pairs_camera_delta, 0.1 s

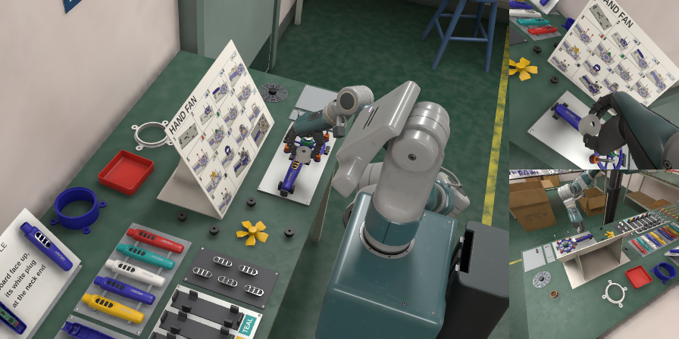R 134 -49 1595, -5 70 72, -96 -23 16, 34, tips 15 23 124, 24 72 125, 6 71 125, -10 41 57, -22 42 52. Base. Camera 1963, 5 -69 -72

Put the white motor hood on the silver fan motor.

position x=+11 y=-45 z=+26 rotation rx=+0.3 ry=+0.9 rz=+1.2 grip=-14 thumb thumb_x=+1 thumb_y=+18 thumb_z=-4 index index_x=-1 index_y=-9 index_z=-2 middle middle_x=+0 middle_y=-9 middle_z=-3 ring ring_x=+0 ring_y=+2 ring_z=-1 little little_x=+0 little_y=+0 little_z=+0 | base forward=+0 left=+0 turn_left=+0.0
